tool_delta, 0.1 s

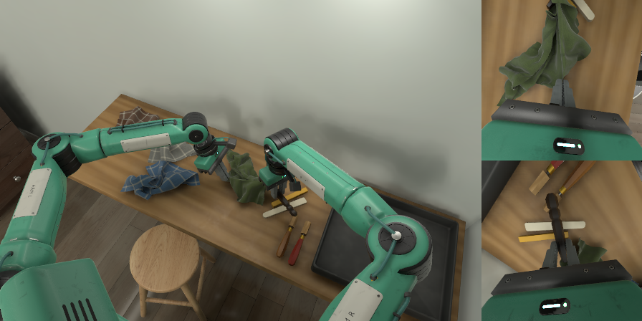R 115 859 519, 4 100 -7, -86 0 -51, 18. L -50 878 589, 37 92 -16, -47 3 -88, 2. Base. Camera 927, 0 80 60, 100 0 0

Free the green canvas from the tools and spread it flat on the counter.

R504495500501501502482 L492501499499498500499 B500500500
